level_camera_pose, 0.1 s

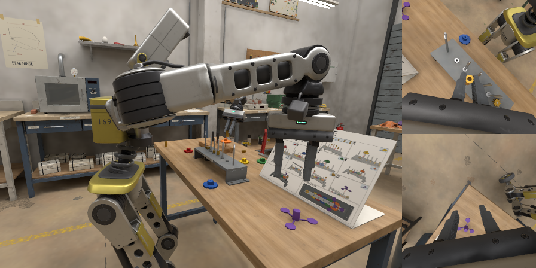R 190 162 391, 0 100 0, -97 0 26, 44. L 143 211 1026, -35 79 -51, -87 -7 49, 14. Base. Camera 407, 1 22 98, 100 -2 0
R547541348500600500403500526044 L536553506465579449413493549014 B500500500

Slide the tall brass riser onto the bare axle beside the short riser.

R548540348 L534552502461575446418499557000
